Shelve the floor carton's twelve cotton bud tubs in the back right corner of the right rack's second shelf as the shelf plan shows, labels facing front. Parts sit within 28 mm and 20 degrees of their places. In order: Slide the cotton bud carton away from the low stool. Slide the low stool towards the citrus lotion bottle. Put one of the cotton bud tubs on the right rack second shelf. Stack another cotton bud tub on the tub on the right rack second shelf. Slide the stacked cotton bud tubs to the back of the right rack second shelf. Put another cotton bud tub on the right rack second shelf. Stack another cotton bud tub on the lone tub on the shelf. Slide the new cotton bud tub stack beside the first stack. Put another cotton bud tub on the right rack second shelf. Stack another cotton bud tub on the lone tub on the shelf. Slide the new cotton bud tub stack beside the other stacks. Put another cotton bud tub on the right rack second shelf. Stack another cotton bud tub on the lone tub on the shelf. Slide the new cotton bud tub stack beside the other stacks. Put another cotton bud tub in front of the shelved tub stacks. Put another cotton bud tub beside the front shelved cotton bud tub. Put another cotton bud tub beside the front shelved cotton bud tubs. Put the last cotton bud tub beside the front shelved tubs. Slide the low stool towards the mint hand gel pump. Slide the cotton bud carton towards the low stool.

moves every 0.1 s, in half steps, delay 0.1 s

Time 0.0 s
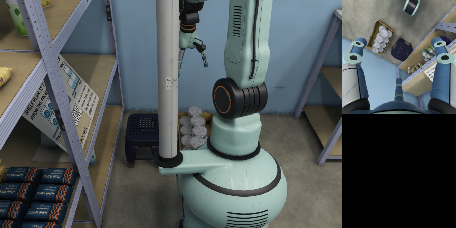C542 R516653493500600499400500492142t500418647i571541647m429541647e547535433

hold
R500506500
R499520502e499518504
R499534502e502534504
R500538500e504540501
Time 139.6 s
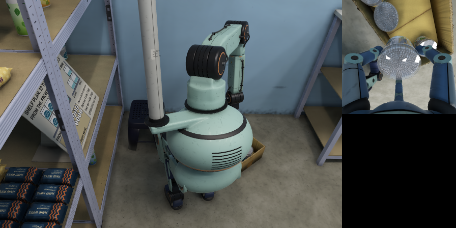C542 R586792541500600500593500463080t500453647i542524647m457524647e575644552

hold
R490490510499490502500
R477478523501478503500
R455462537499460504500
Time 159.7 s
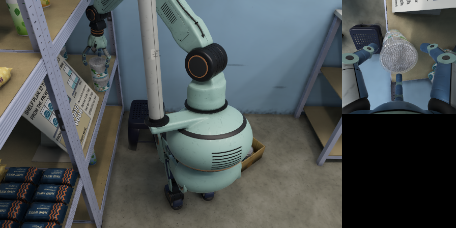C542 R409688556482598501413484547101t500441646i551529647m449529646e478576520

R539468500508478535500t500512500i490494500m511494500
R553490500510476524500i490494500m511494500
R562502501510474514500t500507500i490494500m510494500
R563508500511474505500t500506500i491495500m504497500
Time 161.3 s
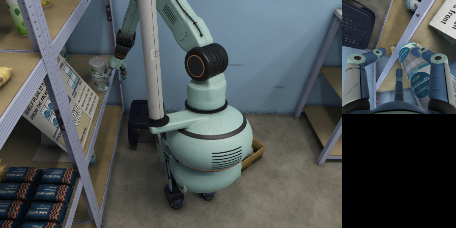C542 R424716556466594502406466504063t500460646i534519646m465520647e482582529

R453500502501500503500
R438500501499500504500
R423500503501500506500i501501500
R413500503500500507500
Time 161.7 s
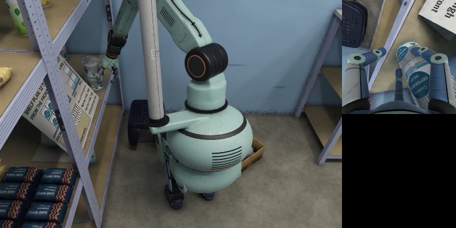C542 R412716557464593501407464504064t500460646i534519646m465520647e478586528

R408500503500500510500
R408500503501500513500
R408502503501500513500i500501500
R408502503501500513500
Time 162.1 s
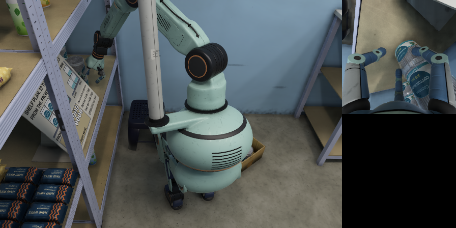C542 R392717558458591502409458504064t500460646i535520646m465520647e470594527

R408502503501502513500
R408502503501502516500i499500500
R408502503501500516500
R408502503500500517500
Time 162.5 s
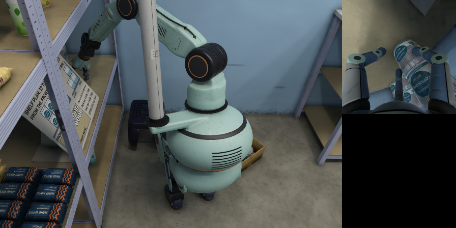C542 R372717559450586502414450504064t500460646i535520646m465520647e463606525

R411502502500500517500
R416502503500500517500m501500499
R427502503501500516500
R440502502501500513500
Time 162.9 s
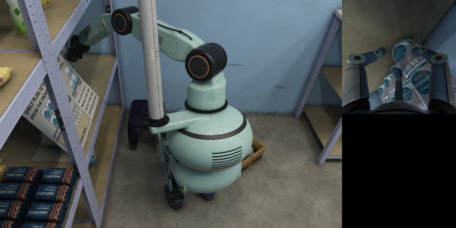C542 R353718559440580502420440504064t500460646i535520646m465520647e456621523

R460500502502502508500i499501501m500501500
R477500501501502506500
hold
R497502501501500503500
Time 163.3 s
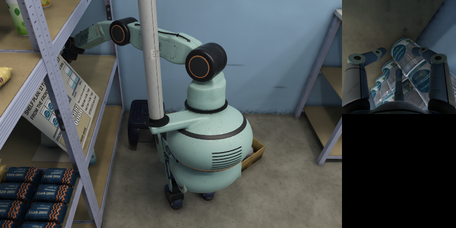C542 R345718560436577503423436504064t500460646i535520647m465520646e454631520

hold
Ri499500499
R502500501
R513500502499500497500
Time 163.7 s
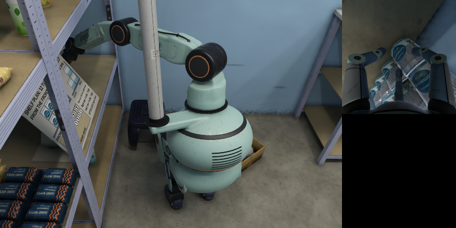C542 R345718560436577503424436504064t500460646i535520647m465520646e454631520

R532500503500500493500t500494500i505504499m495503500
R564498503499500487500t500482500i516509500m484509500
R593494503500500483500i516509500
R614490501499500480500m489506500
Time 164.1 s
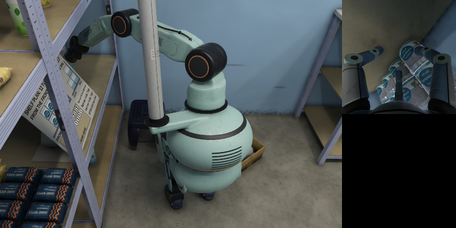C542 R355718560441581503420441504084t500449647i543525647m457525647e456623522

R623486497499500480500
R628486498498500479500
R628492498495502479500
R630502498491506482500
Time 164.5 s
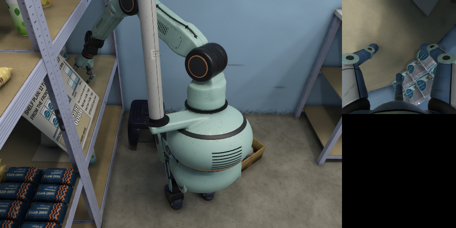C542 R382715559452588503412452505100t500442646i550529646m450529647e465602526

R630510498485510483500
R628520501483516483500
R626530504479522485500
R622544509480524486500
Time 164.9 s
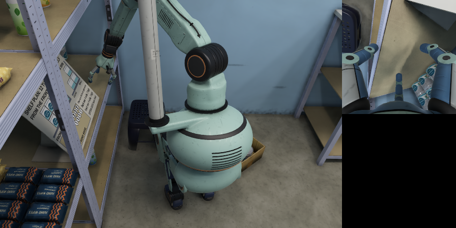C542 R411718559462593497409464518100t500442646i550529646m450529647e476591530

R619554514483522486500
R614558515485522487500
R612562517486522488500
R611564511487520486500
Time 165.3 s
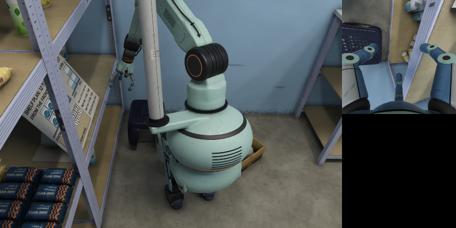C542 R437729561470595491411475539100t500442646i550529646m450529647e484592538

R611562508487520486500
R614564503489522488500
R616564500489522488500
R615560495489520488500
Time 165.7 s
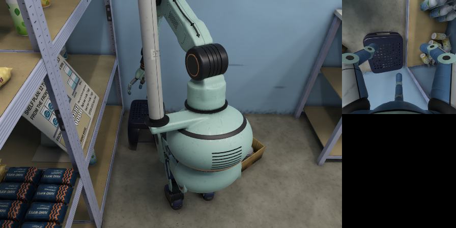C542 R462743563476596486417487554100t500442646i550529646m450529647e492600546

R614560489489520488500
R613558483489522488500
R615556482489522488500
R617554481490522490500
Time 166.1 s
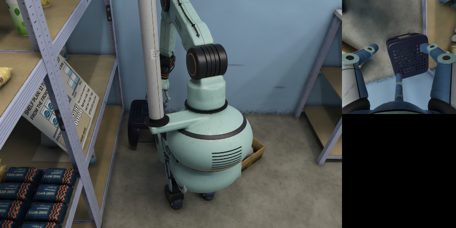C542 R487756560482597481427499568100t500442646i550529646m450529647e502609554

R617554481491524492500
R616552480492526490500
R617552481492526490500
R618550484495526489500
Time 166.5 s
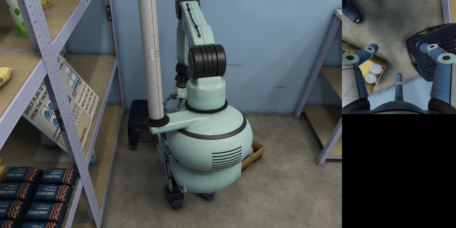C542 R513768555484596478441509580100t500442646i550529646m450529647e518620561

R621550484497528491500
R618546487500528493500
R622546489501530491500
R619544492502528489500
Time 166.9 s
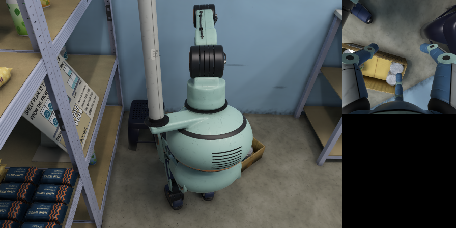C542 R539779552484597479460513591100t500442646i550529646m450529647e538631563

R624544493504528491500
R624540496507528490500
R624538496508528491500
R625536491510528490500
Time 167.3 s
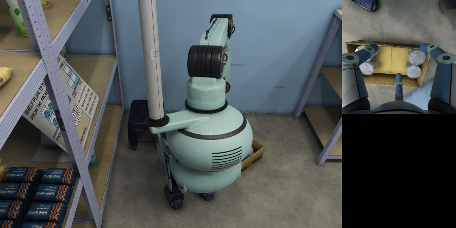C542 R566788550487598485482512598100t500442646i550529646m450529647e558640559

R623536487508526488500
R621536484508526488500
R620538478508526488500
R618542470508524488500
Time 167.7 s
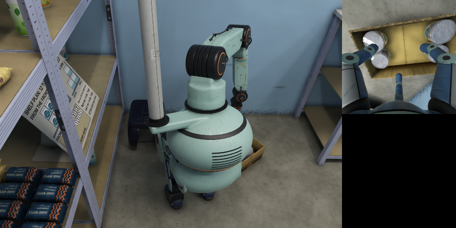C542 R593796547492599493503507600100t500442646i551529646m450529647e577648550

R613548463508522488500
R595558464507520490500
R578564468506516492500
R545554480503510495500
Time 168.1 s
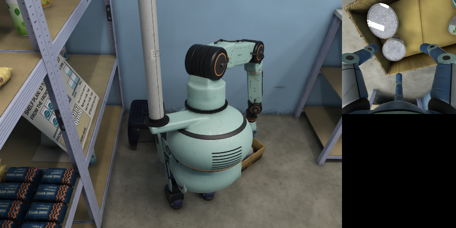C542 R616808539498600499519501598100t500442646i550529646m450529647e591660537

R518542491501504496500
R506522499
R499508502501500498500
hold
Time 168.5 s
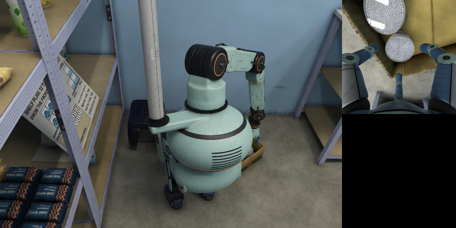C542 R620815537500600500522500597100t500442646i550529646m450529647e593670531

R500500500
R500502500
R499516502
R498532503
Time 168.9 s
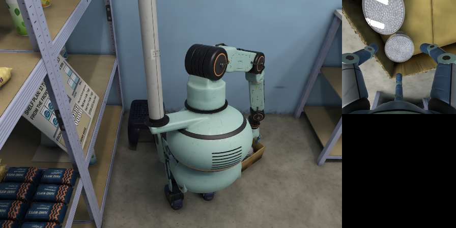C542 R620816537500600500522500597100t500442646i550529646m450529647e593670531

R499544502
R501548503
R500546500
R500542500
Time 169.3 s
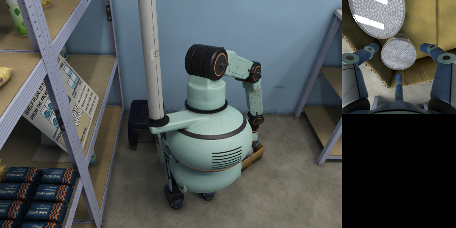C542 R620826537500600500522500597100t500442646i550529646m450529647e590681527

R500532500
R500522500t500508500i494496500m505497500
Rt500514500i489493500m510494500
Ri489493500m510494500
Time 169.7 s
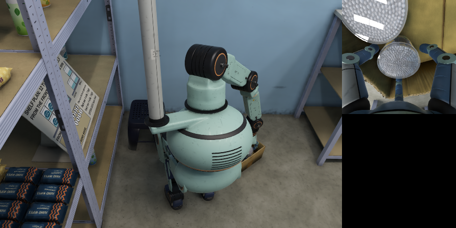C542 R620832537500600500522500597094t500446646i548528646m452528647e587690522

Rt500508500i490495500m510494500
Rt500501500i497498500m504498500
Rt500506499i490494499m510494499
Rt500512498i483490497m517490497
Rt500513498
hold
R500492500
